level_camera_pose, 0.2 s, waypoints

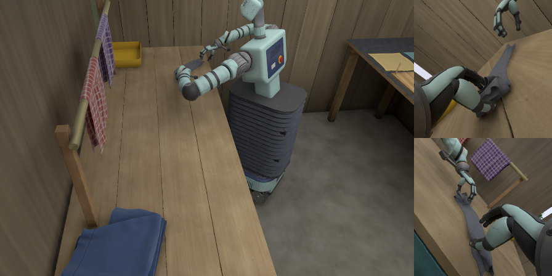R 25 1030 2005, -38 91 -17, -83 -42 -36, 40, tips 13 13 104, 18 66 105, 4 66 105. L -120 1069 1840, -9 88 47, 18 47 -86, 40, tips 13 -13 104, 18 -65 105, 4 -66 105. Base. Camera 1893, 2 66 75, 100 -4 0
R506758751462591483417458464040t500500500i500500500m500500500 L470767710491588547518547414040t500500500i500500500m500500500 B500500500

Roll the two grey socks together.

R506758751462591483417458464041t500499500 L470768711491588547518548414032t500496500i500504500m500505500
